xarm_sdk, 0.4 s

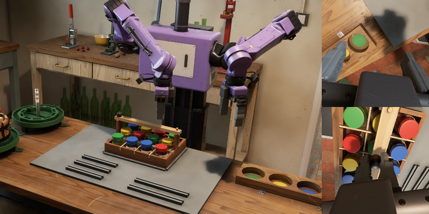R 429 72 178, 0 -1 -100, 94 34 -1, 19. L 467 350 242, 0 0 -100, -74 -68 0, 94. Base. Camera 1813 606 789, -87 -34 -36, -38 92 6
right.set_servo_cartesian([428.6, 72.1, 178.5, -179.6, 0.2, 109.9])
right.set_gripper_position(170)
left.set_servo_cartesian([466.5, 350.4, 241.6, -179.8, -0.1, -47.4])
left.set_gripper_position(850)
base.move(0.0, 0.0, 0.0)

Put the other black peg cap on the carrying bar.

right.set_servo_cartesian([437.6, 147.3, 171.8, -180.2, -0.1, 109.9])
right.set_gripper_position(0)
left.set_servo_cartesian([466.6, 350.4, 241.6, -179.9, -0.1, -47.4])
